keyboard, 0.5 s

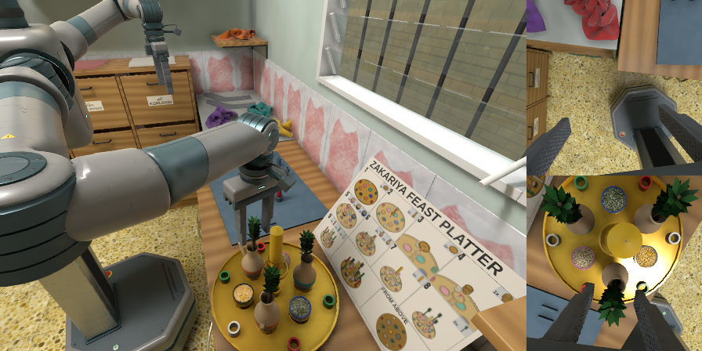R -23 472 435, -4 100 -1, -80 -4 -59, 58. L -400 308 1081, 0 100 0, 51 0 -86, 128. Base. Camera 633, 0 57 82, 100 0 0

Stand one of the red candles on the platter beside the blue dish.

R> d6 r92 w6
